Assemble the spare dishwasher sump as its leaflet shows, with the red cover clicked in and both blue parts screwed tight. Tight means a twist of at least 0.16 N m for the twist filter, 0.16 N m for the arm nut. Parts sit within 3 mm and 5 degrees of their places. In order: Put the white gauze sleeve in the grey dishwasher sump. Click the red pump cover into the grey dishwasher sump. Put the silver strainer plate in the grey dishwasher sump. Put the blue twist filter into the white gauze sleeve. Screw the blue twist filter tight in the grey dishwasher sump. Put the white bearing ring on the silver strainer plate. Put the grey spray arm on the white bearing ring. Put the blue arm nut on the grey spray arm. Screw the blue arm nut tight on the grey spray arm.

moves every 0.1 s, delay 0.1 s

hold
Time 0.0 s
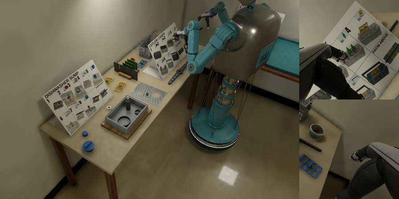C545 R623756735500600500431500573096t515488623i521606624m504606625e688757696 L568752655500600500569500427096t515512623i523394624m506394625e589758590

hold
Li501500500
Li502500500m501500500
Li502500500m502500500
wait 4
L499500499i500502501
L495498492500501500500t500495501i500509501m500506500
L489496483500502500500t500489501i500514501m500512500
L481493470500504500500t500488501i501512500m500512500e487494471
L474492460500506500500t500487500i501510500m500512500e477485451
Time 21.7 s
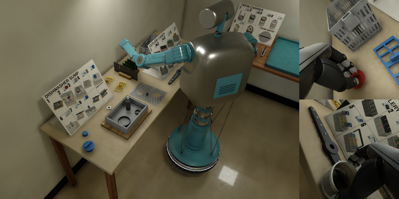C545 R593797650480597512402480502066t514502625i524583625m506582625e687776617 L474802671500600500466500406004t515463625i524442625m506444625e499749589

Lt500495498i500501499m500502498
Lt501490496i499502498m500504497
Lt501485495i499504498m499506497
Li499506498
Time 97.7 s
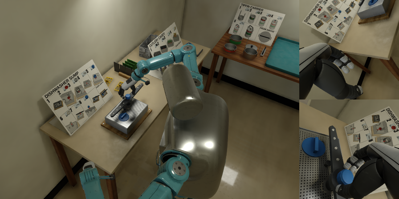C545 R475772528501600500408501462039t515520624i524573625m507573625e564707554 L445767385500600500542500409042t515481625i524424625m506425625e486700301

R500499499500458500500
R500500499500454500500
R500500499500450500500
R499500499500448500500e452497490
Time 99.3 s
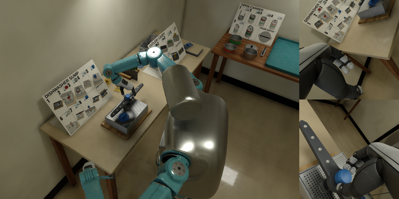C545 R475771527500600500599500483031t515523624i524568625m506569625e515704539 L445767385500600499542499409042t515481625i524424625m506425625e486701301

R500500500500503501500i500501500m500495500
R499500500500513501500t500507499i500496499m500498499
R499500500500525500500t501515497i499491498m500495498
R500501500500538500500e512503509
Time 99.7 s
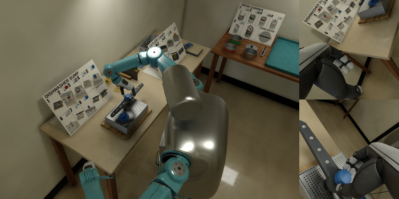C545 R475771527499600500597501476030t515522624i524568625m507566626e516704539 L445767385500600500542500409042t515481625i524424625m506425625e486701301

R500501500500546500500t502514497i499491498m499493497
R500500500500550500500t502516496m499493497
R501500500500551500500t503518495i498490497m499492497e532501519
R501500500499551500500t504520495i498490497m500492497
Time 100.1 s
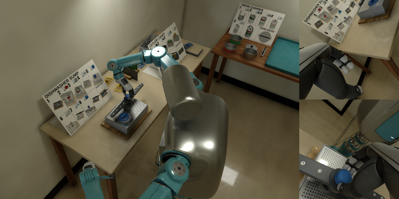C545 R475771527500600501564501423026t514524624i525566625m506565625e524706544 L445767385500600500542500409042t515481625i524424625m506425625e486701301

R501500500499552500500t504522494i498489497m500491497
R501500500500552500500e546499517
R501500500500551501500i498489497
R501501500500551501500t506522493
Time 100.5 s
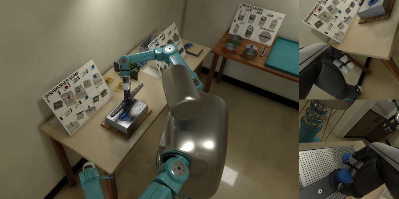C545 R475771528500600501493501400026t513525624i525565625m506565625e541705551 L445767385500600500542500409042t515481625i524424625m506425625e486701301

R501501500500550500500
R502501499500547500500
R502501499500543501500
R502501499500540501500
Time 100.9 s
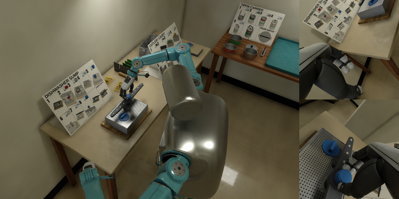C545 R475772528501600501428501431026t514525624i525566625m506565625e559706554 L445767385500600500542500409042t515481625i524424625m506425625e486701301

R502501498500537500500
R502501498500536500500i497487496
R502501498500538500500
R501501498500540500500
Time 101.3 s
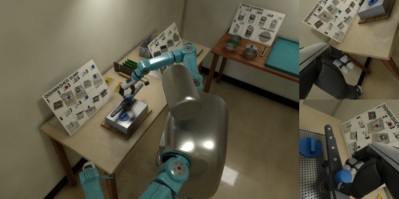C545 R475772528500600500402500481026t514525624i524566625m506566625e566707554 L445767385500600500542499409042t515481625i524424625m506425625e486701301

R501501498501542499500
R501501498501546499500
R500501498501550500500
R500500498501552500500
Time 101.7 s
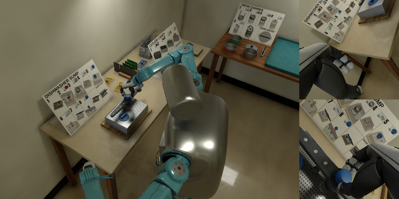C545 R475772528501600499409501542026t514526624i524566625m506566625e560707554 L445767385500600499542499409042t515481625i524424625m506425625e486701301

R500500498501552500500e446497489
R500501498501551499500e446494485
R500500498501551499500
R499500498501551499500
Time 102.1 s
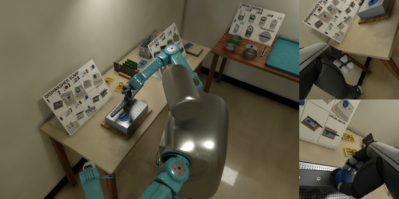C545 R475772528500600499464501593026t514526624i524566625m506566625e539706551 L445767385500600499542499409042t515481625i524424625m506425625e486701301

R499500498500547499500e464501482
R499500498500537499500e473493485
R499500498501525499500e482490489
R499500499501512500500
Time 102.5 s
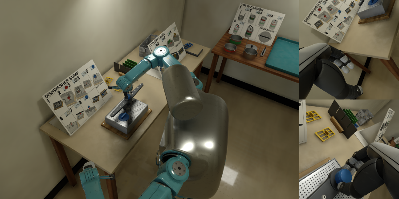C545 R476772528500600499530501596026t515526624i524566626m506566625e524705544 L445767385500600499542499409042t515481625i524424625m506425625e486701301

R499500499
hold
hold
Rt503513497i499491498m500494498
R499500499500497500500t501502500i500498500m500499500
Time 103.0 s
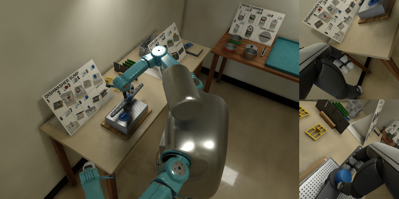C545 R476772528500600500540500592026t515526624i524567626m506566625e522704543 L445767385500600500542499409042t515481625i524424625m506425625e486701301

R499500499500488500500t500499500i500501500m500501500
R499500499500476500500t500499500i499501500m500501500
R499500500500463500500t500498500i499501500m500502500e520494511
R499500500500453500500t500497500i500502500m500502500
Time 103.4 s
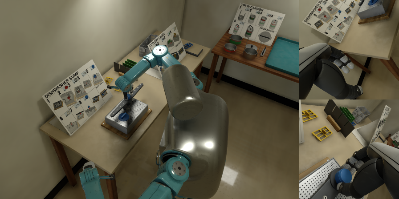C545 R476772528500600500524500597030t515524624i524569626m506567625e525704545 L445767385500600500542500409042t515481625i524424625m506425625e486701301

R499500499500449500500t500496500i500505499m500505500
R500500500500449500500t500498500m501505499
R500500500500449500500i500502499m501505499e549502515
R501500500500449500500m501501500
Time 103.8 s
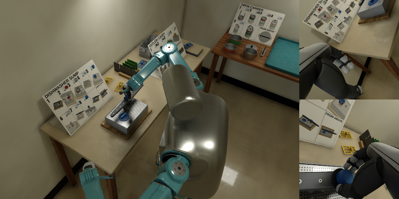C545 R475772527500600500454500589038t515521624i524573625m506573625e540703551 L445767385500600500542500409042t515481625i524424625m506425625e486701301

R501500500500449500500
R501500501500449500500
R500500501499453500500
R500500501499458500500
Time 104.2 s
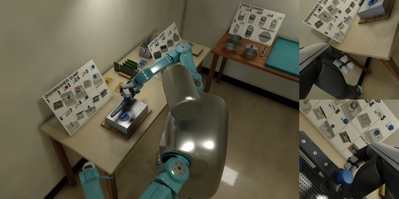C545 R475772527501600501406501533038t515521624i524573625m507574625e560706554 L445767385500600500542500409042t515481625i524424625m506425625e486701301

R499500501499461500500
R499500501499462500500
R499500501500463501500
R500500501500462501500
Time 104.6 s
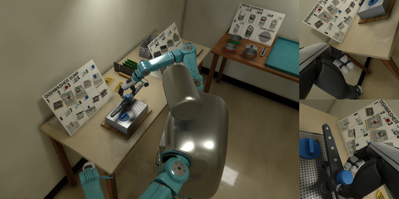C545 R475772527501600500403501474038t515521624i524573625m507574625e565707554 L445767385500600500542500409042t515481625i524424625m506425625e486701301

R500500501500460500500
R500500500500458500500
R500500499500454500500
R500500499500450500500
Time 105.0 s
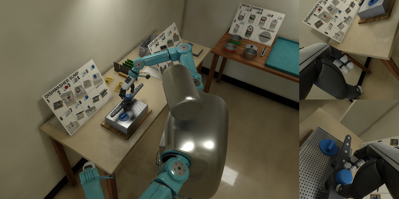C545 R475772528500600501433501425038t515521624i524573625m507574625e558706554 L445767385500600499542499409042t515481625i524424625m506425625e486701301

R499500499500448500500
R499500499500448499500
R500500500500448499500
R501500500501448500500e457499482
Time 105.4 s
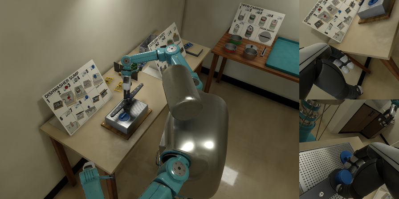C545 R475772527499600500502500400038t515521624i524573625m507574625e539707551 L445767385500600499542499409042t515481625i524424625m506425625e486701301

R500501500501449500500e460494480
R500500500501449500500
R500500501502448500500e472495482
R500500501502451500500t500503500i500498500m500497500
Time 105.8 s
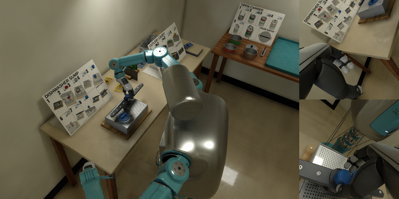C545 R475772527499600499570500428038t515521624i524573625m507574625e523706544 L445767385500600499542499409042t515481625i524424625m506425625e486701301

R500500501501460499500t500504500i500497500m500495500
R500500500501472499500t500504500i500497500m500495500
R500500500501485500500t500504500i500497500m500495500
Rt500498500i500497500m500495500
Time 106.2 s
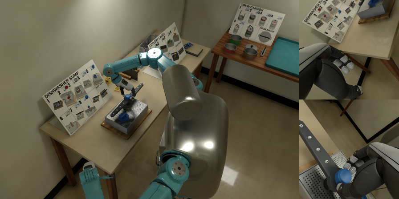C545 R475772527500600499598500479032t515523624i524571625m507569625e516705539 L445767385500600499542499409042t515481625i524424625m506425625e486701301

Ri500497501m499500500
R500500500500503500500i500497501m500501500
R500500501500513500500i500496500e501497501
R500501501500525500500t500506499i500498499m500496499
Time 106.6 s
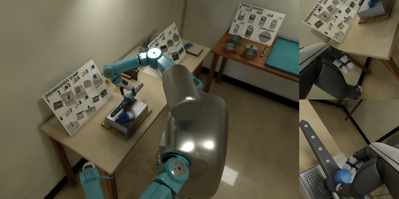C545 R475772527500600500598500482032t515522624i524568626m506568625e516705539 L445767385500600500542500409042t515481625i524424625m506425625e486701301

R500500500500538500500t501515497i499494498m500492497
R500501500500547500500t502521495i498491497m499489496
R500500500500550500500t501515497i499493498m500493498e526502517
R500500500500551500500
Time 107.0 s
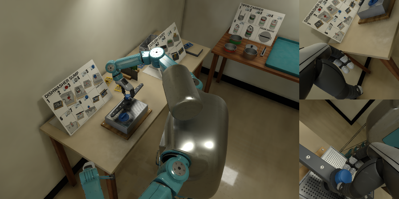C545 R475772528500600500577500436026t515525624i524566625m506566625e521706542 L445767385500600500542500409042t515481625i524424625m506425625e486701301

R500500500500551500500t502517496i499493498m500492498
R500500500500551500500t502519495i498492498m499491497e541499518
R501500500500551500500t502517496i498493498m499492497
R501500500500551501500t502519495i498491498m500491497
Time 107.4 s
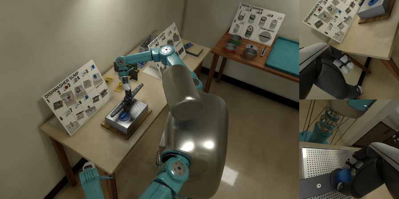C545 R475772528500600501512501401026t515525624i524566625m506565625e536706550 L445767385500600500542500409042t515481625i524424625m506425625e486700301

R500500500500552501500t503521494i499490497m500490496
R500500500499551500500
R501501500499546500500
R501501499500543500500
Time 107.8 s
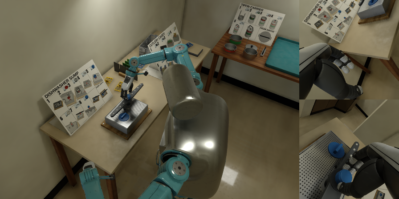C545 R475772528501600501440501420026t515525624i524566625m506565625e555707554 L445767385500600500542500409042t515481625i524424625m506425625e486700301

R501500499501540500500
R501500499500538500500
R501501499500537501500
R501501498501537500500
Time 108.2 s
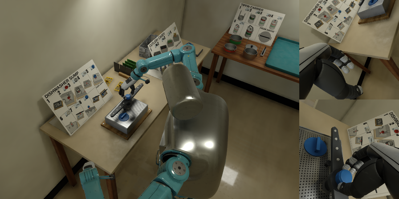C545 R475772528501600500405501468026t514525624i524566625m506565625e565707554 L445767385500600500542499409042t515481625i524424625m506425625e486700301

R501501498501538500500
R501500499500541500500
R501500499500546500500
R500500499501550500500e460495498
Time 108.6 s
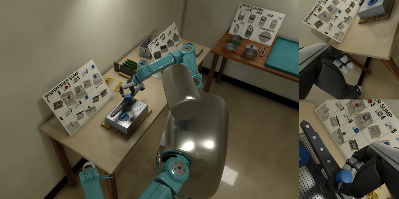C545 R475772528500600499403501524026t513526624i524566625m506566625e563708554 L445767385500600499542499409042t515481625i524424625m506425625e486700301

R500500498501551500500
R500500499501551499500
R500500499501552499500t505520494i498490497m500488495e445494485
R500500499502552499500
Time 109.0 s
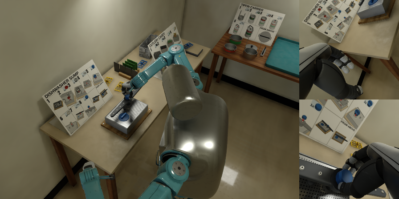C545 R475772528499600498445501583026t514526624i524566625m506566625e545706552 L445767385500600499542499409042t515481625i524424625m506425625e486701301

R499500498502551499500
R499500498501548499500e463503482
R499500499500538499500e473498485
R499500499501526499500e481494489
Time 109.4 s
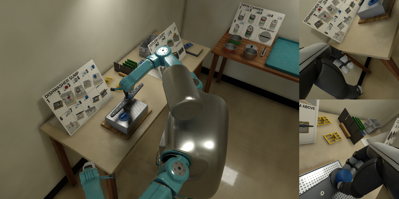C545 R475772528499600499516501599026t515526624i524567625m506566625e527706546 L445767385500600499542499409042t515481625i524424625m506425625e486701301

R499500499501513499500
hold
hold
hold
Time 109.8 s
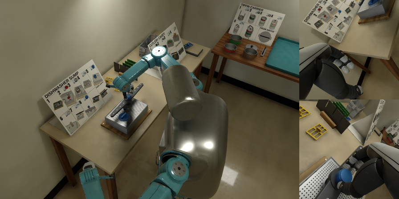C545 R475772528500600500540500592026t516526624i524567625m506566625e522705543 L445767385500600499542499409042t515481625i524424625m506425625e486701301

Rt502513496i499493498m500493497
R500500500500498500500t500503500i500498500m500498500e498493498
R500500500500489500500t500499500i500501500m500501500e503488501
R499500500501476500500t500499500i500501500m500501500
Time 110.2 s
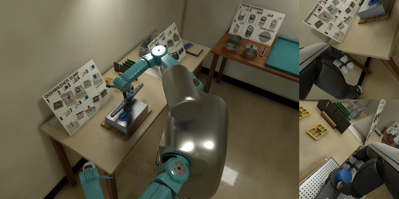C545 R475772528500600499537501593028t516525624i524568625m506567625e522704543 L445767385500600500542500409042t515481625i524424625m506425625e486701301

R499500500501463500500t500498500i500502500m500502500
R500500500500454500500t500498500i500502500m500502500
R500499500500450500500t500496500i500503500m500503500
R500500500500449500500t500498500
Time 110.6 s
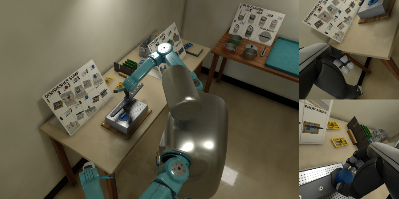C545 R475772528500600500481500598033t516523624i524571625m506570625e530701547 L445767385500600500542500409042t515481625i524424625m506425625e486701301

R500500500500449500500
R501500500500449500500m500501500e552505512
R501500501500449500500t499499500m500501500
R500500501499449500500i499501500m500501500
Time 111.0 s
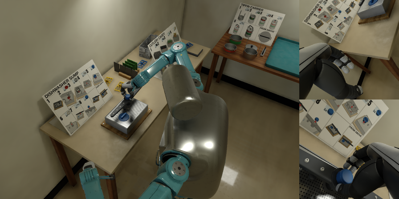C545 R475772527501600500419500558036t516521624i524572625m506572625e551703553 L445767385500600500542500409042t515481625i524424625m506425625e486701301

R500500501499453500500
R500500501499458500500
R500500501499461500500
R499500502500462501500
